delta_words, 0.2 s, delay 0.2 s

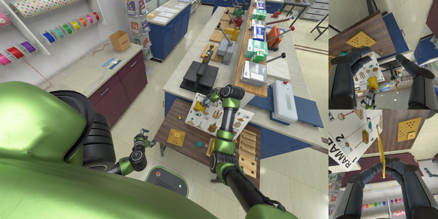R 270 628 469, -46 88 11, -38 -9 -92, 0, tips 0 -7 144, 12 6 146, -12 6 147. L -91 729 269, 33 77 55, -60 -28 75, 55, tips 0 37 145, 12 -36 147, -12 -36 146. Base. Camera 934, 0 83 55, 100 0 0

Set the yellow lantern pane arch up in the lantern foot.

R right 7 down 1 near 14 cw 5t500524486i500481490m500479488 L right 16 up 1 away 4 tipnear 3 cw 4 tipleft 2 open 2t500500500i500500500m500499500 B500500500
